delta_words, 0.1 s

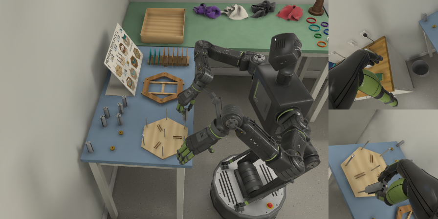R 76 1187 1050, -5 100 7, -88 -1 -47, 20, tips 15 27 124, 24 62 125, 7 62 125, -10 43 56, -22 42 51. L 87 920 607, 1 100 0, 99 -1 17, 96, tips 15 12 123, 21 -106 124, 4 -106 125, -13 -107 122, -28 -104 102. Base. Camera 2207, -2 75 67, 100 3 0

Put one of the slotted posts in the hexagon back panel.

R down 5 close 15t500514496i499494498m500491496r500500500l500500500 L right 0
